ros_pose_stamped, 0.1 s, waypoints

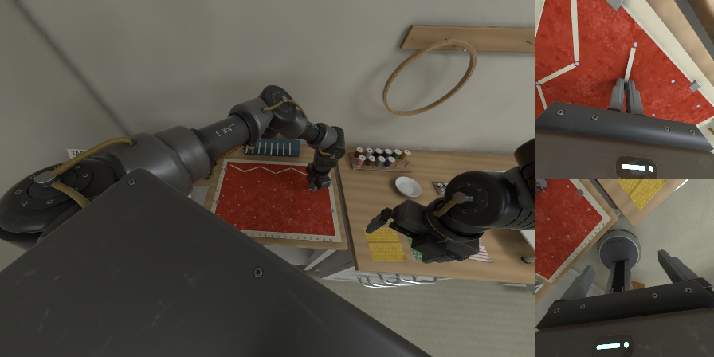R 355 -155 1108, 0 0 -100, 0 -100 0, 110. L 572 84 828, 0 0 -100, -58 -82 0, 6. Base. Head 32 56. Camera 111 38 1520, 47 30 -83, 53 -85 0
right_pose: {position: {x: 0.3546, y: -0.1547, z: 1.1079}, orientation: {x: -1.000, y: 0.000, z: 0.000, w: 0.001}}
right_gripper: {position: 0.1100}
left_pose: {position: {x: 0.5720, y: 0.0840, z: 0.8285}, orientation: {x: 0.953, y: -0.304, z: -0.001, w: 0.001}}
left_gripper: {position: 0.0063}
base: {forward: 0.0000, left: 0.0000, turn_left: 0.000}
head: {pan: 0.558, tilt: 0.978}

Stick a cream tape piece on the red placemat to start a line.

right_pose: {position: {x: 0.3545, y: -0.1548, z: 1.1080}, orientation: {x: -1.000, y: 0.000, z: 0.000, w: 0.001}}
left_pose: {position: {x: 0.5721, y: 0.0827, z: 0.8255}, orientation: {x: 0.953, y: -0.302, z: 0.000, w: 0.001}}
left_gripper: {position: 0.0163}
base: {forward: 0.0003, left: 0.0000, turn_left: 0.000}
head: {pan: 0.546, tilt: 0.973}
